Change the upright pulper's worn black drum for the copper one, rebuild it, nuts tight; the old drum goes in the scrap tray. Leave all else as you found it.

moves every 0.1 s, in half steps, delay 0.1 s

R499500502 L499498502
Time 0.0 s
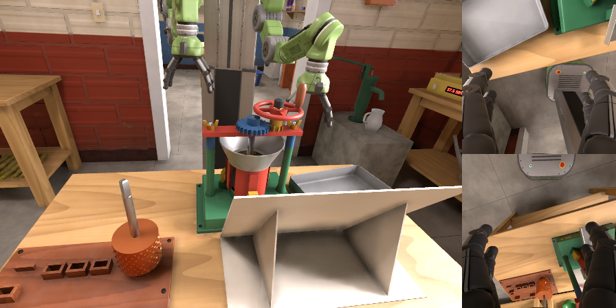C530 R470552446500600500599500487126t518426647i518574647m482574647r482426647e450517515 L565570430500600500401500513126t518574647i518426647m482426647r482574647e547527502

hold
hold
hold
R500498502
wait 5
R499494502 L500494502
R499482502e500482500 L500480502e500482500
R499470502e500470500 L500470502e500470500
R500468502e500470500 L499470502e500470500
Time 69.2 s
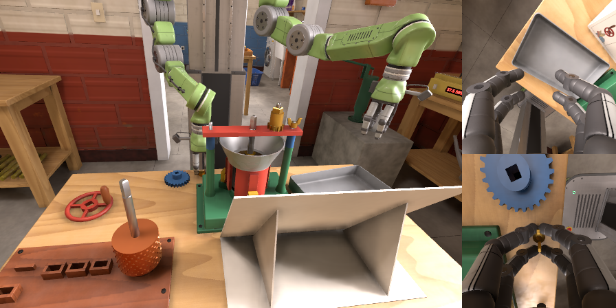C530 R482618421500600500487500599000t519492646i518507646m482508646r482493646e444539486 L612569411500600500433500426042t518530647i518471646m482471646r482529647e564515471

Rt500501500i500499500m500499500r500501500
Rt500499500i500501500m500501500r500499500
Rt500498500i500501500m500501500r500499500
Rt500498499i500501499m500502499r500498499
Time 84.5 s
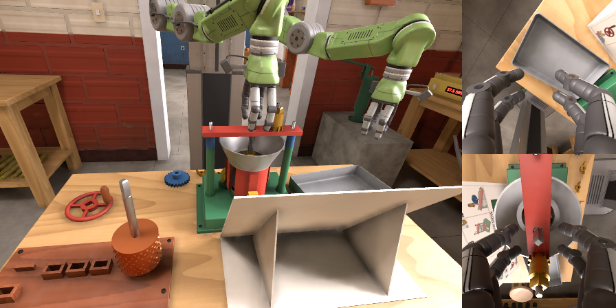C530 R519556385499600501486499599055t519464647i518536647m482536647r482464646e474507446 L612569411500600500433500426042t518530647i518471646m482471646r482529647e564514471

R497522503
hold
hold
hold
R499498502t500503500i500497500m500497500r500503500
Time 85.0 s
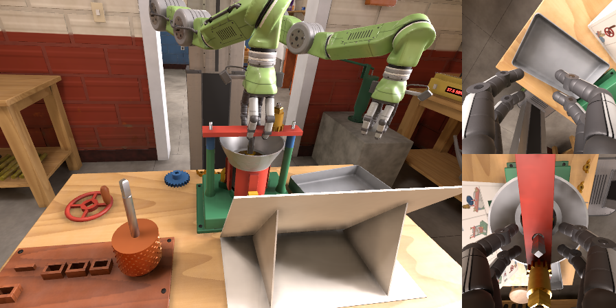C530 R519561385500600500486500599055t519464647i518536647m482536647r482464646e474510447 L612569411500600500433500426042t518530647i518471646m482471646r482529647e564514471

Rt500505500i500495500m500495500r500505500
Rt500505500i500495500m500495500
Rt500505500i500495500m500495500r500505500
Rt500505500i500495500m500495500r500505500
Rt500505500i500495500m500495500r500505500
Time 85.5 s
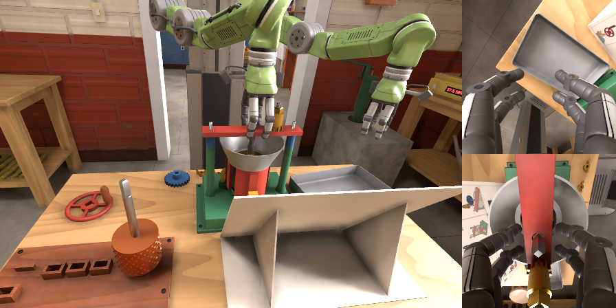C530 R519561385500600500486500599045t519470647i518531647m482531647r482469646e474510447 L612569411500600500433500426042t518530647i518471646m482471646r482529647e564514471

Rt500505500i500495500m500494500r500505500
Rt500500499i500495500m500494500r500501500
Rt500502500i500499500m500499500
Rt500513496i500484495m500485495r500516495
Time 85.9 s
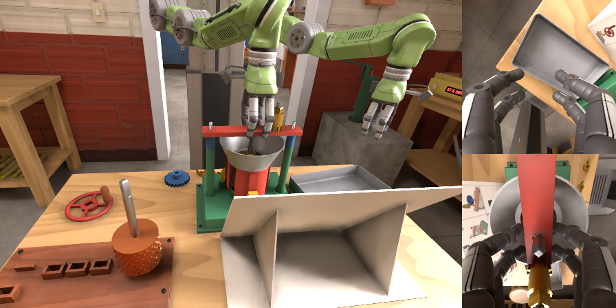C530 R519561385500600500486500599038t519472647i518526647m482526647r482472647e474510447 L612569411500600500433500426042t518530647i518471646m482471646r482529647e564514471

Rt500524492i500470488m500471488r500532488
Rt500531487i500460480m500461480r500541481
R499496502t500529487r500539481
R499484502
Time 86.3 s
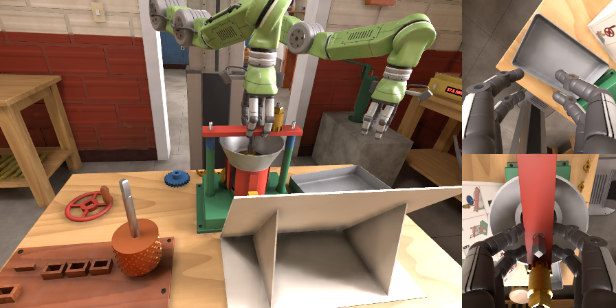C530 R519561385500600500486500599033t519475646i518525646m482525646r482475646e474510447 L612569411500600500433500426042t518530647i518471646m482471646r482529647e564514471

R497470503
R499452502
R499440502
R499434502
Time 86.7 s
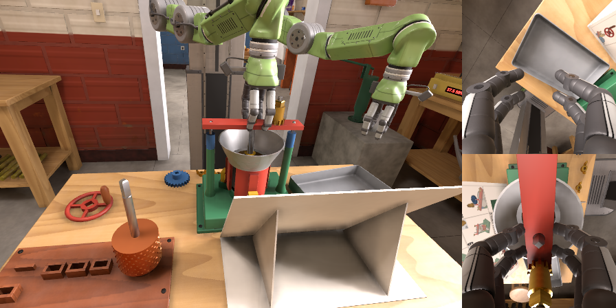C530 R519555385500600500486500599033t519476646i518525646m482525646r482475646e474508446 L612569411500600500433500426042t518530647i518471646m482471646r482529647e564514471

R497442503
R497466503
hold
R498494500
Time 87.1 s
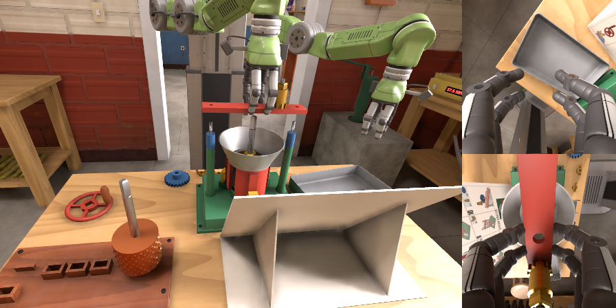C530 R519546386500600500486500599033t519476646i518525646m482525646r482475646e474502446 L612569411500600500433500426042t518530647i518471646m482471646r482529647e564514471

hold
hold
R497494505500500498500 Lt500506502i500493502m500493502r500506502
Lt500520504i500479504m500479504r500521504
